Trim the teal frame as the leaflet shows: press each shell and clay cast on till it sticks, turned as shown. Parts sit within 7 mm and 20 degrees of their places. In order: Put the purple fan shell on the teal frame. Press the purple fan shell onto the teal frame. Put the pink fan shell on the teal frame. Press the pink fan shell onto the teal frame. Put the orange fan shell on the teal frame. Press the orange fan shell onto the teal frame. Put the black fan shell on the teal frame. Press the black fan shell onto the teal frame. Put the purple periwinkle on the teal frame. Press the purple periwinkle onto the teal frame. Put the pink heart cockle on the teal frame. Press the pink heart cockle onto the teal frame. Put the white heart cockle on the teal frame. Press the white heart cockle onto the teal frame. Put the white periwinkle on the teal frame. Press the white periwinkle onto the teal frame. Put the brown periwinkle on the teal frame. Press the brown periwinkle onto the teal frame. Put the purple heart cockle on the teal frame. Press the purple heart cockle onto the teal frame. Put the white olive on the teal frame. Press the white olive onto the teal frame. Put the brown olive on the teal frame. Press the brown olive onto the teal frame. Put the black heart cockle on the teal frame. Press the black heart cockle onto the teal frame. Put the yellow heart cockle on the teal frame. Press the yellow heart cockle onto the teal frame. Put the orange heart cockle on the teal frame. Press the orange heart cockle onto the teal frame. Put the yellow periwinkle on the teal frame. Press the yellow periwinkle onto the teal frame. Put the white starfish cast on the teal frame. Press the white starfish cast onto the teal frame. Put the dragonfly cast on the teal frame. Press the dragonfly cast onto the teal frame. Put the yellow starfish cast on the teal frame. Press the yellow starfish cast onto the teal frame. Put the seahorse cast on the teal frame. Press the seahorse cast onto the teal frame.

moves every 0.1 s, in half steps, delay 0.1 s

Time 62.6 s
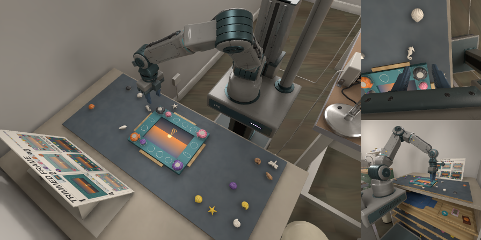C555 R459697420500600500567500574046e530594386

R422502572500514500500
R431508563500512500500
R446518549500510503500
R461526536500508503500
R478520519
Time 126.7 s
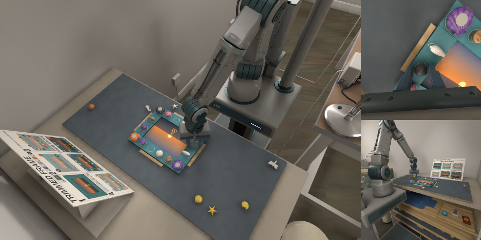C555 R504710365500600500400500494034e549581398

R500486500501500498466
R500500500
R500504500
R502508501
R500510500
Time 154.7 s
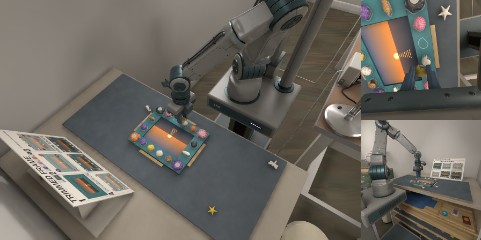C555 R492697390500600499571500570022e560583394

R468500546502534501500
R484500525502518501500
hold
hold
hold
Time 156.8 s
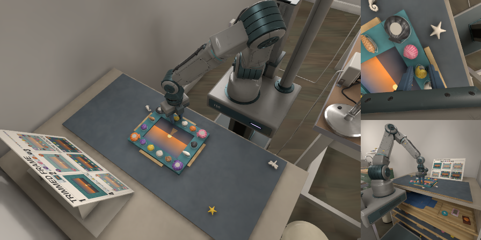C555 R486710398500600500584500555032e547589385

R502464501
R500484500500500500468
hold
R500504500
R502508501
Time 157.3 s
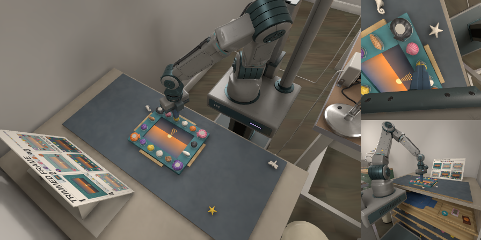C555 R486704397500600500584500555000e551587387

R500510500
R500510500
R500510500
R500512500
hold
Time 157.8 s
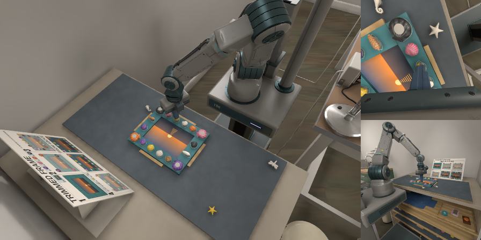C555 R486705398500600500584500555000e550587387

hold
R500492500e508500499
R501474506e518492509
R497464538500506500500e510484523
R492472574500510500540
R488496600500514500540
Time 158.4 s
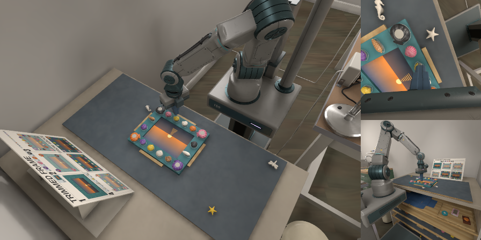C555 R486700402500600500585500553000e552586389

R489516602500514500540
R496516569500510500515
R497506528
hold
hold
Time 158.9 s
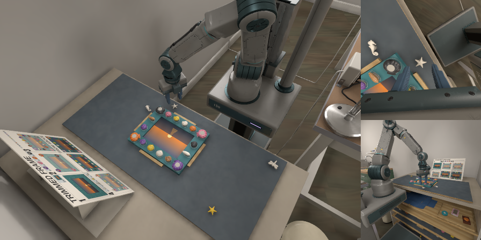C555 R484702419500600499589500546046e544584395

hold
hold
hold
R500528500
R500554500
R500558500
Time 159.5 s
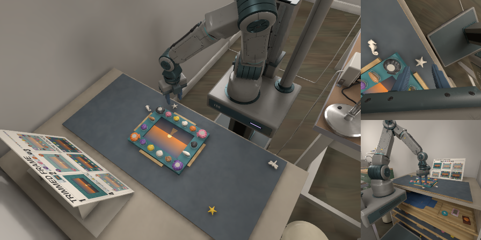C555 R484704419500600500589500546046e543584394

R500540500
R501520498
R500510500
hold
R500500500
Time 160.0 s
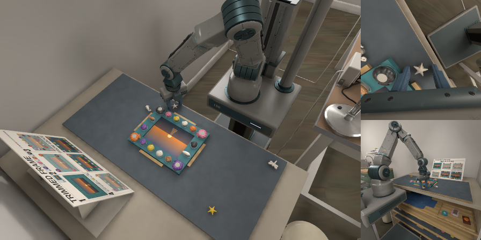C555 R484713418500600500589500546046e535588392

hold
R500500500500500500460
R500500500500500500460
R500500500500500500466
hold
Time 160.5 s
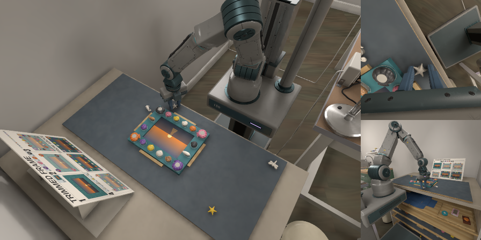C555 R484713419500600500589500546028e535588392

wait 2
R500480500
R501460498
R510438487500492500500e562476514
R519432474501480498500
R533440455501464498500
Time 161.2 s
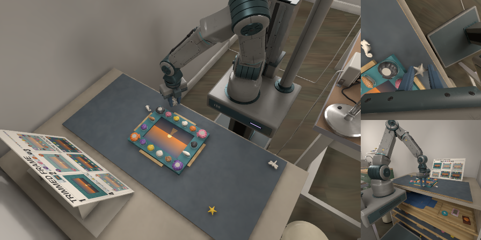C555 R484706418500600500588500548028e542585394

R545456439500452500500
R558472421500440500500
R564484411500432500500
R568494406501428498500e551488533
R566498407498428499500e538492526
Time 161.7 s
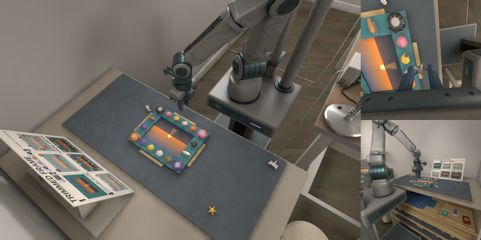C555 R496696401499600500559500581028e562578405

R563500412498432499500e528494523
R558500421498440499500
R544500438498454499500
R532500454498466499500
R517500478500482500500
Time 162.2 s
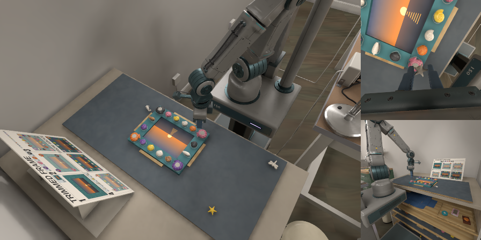C555 R511695381500600500508500600028e569577410

R506498492
hold
R500500500498500499500
hold
hold
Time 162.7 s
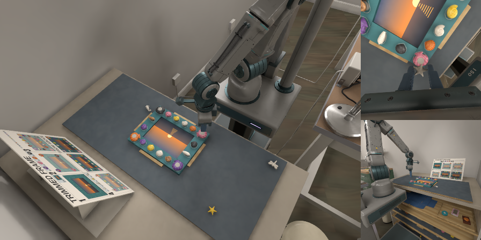C555 R513695378500600500500500600028e569576410

R497518500500500500509
R497536500
R497546500
R499542502
R499532502
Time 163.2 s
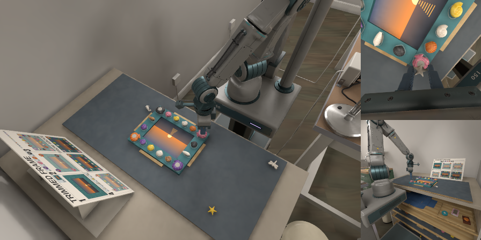C555 R513700378501600500500500600029e567578404

R500522500499500502509
R500510500
R500504500500500500510
R500502500501500498508
R500500500
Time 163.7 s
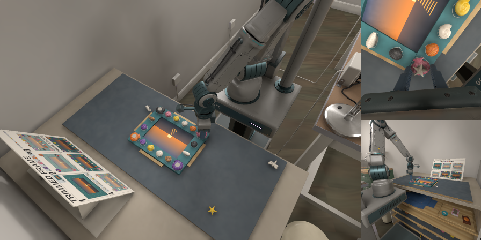C555 R513706378500600500499500600040e566580399

hold
hold
hold
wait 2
R500484500
R500470500
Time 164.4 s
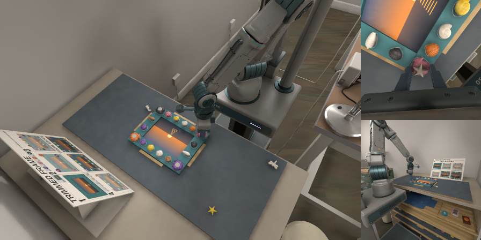C555 R513706378500600500499500600038e566580399

R500472500
R500486500500500500463
R498498499
R500504500
R499508502
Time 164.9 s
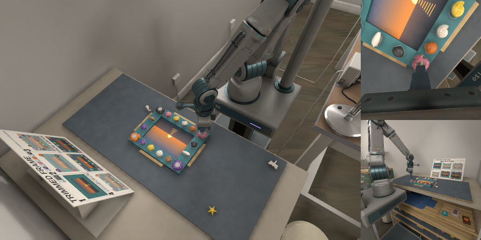C555 R513702378500600500500500600000e567578404

R500510500
R500510500
R500510500
R500510500
hold
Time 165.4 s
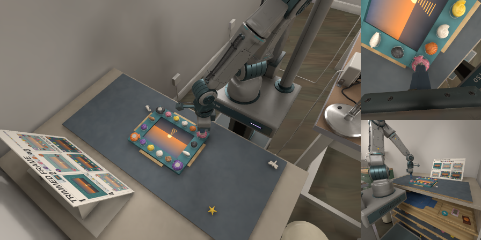C555 R513703378500600500500500600000e566579402

hold
R500490500
R503474500
R514468495500492500500
R530474487500480500540e514488538
R550484473500466500540
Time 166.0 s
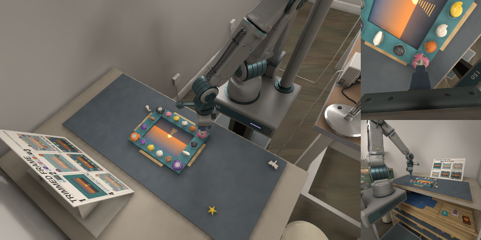C555 R514699378500600500498500600000e567577407

R569490464500452500540
R587494457500442500511
R597496450500434500500
R603496445500430500500
R603498445500430500500
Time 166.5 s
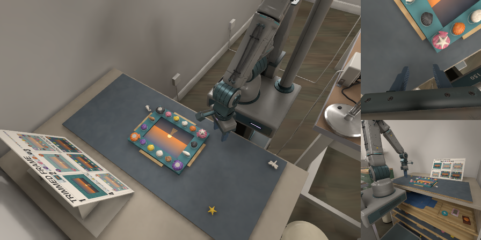C555 R532697368500600500456500590051e569575417

R604498448498430499500
R604500448498430499500e535506486
R604498448498430499500
R604500448500430500500
R597508450500434500500
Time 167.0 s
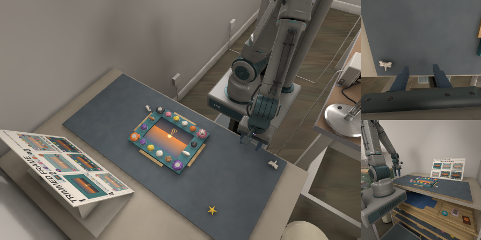C555 R559696355500600500412500547051e577576415

R586516454498442499500
R567526463498454499500
R547528473498468499500
R525520486498482499500
hold
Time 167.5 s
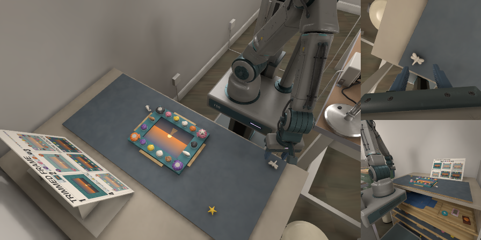C555 R578701345499600500400499503051e586580407

hold
hold
hold
R500528500
R499556502
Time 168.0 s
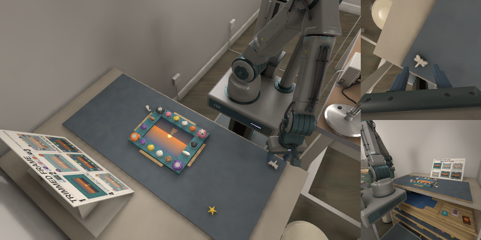C555 R580702344500600499400500500051e587580406

R498560499502500501500e526526455
R498542499e519520467
R500520500e510510483
R499508502e502504494
R500502500
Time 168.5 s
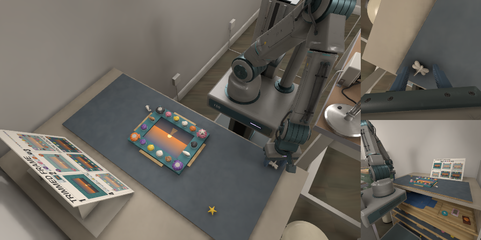C555 R579713344500600500400500500051e591585398

hold
hold
R500500500500500500460
R499498502500500500460
R500500500500500500460
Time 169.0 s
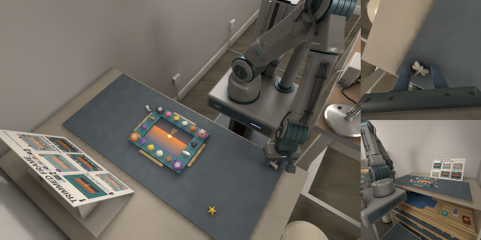C555 R580713344500600500400500500034e592585398

R500498500500500500490
R500498500500500500490
R500498500500500500490
hold
R499500502
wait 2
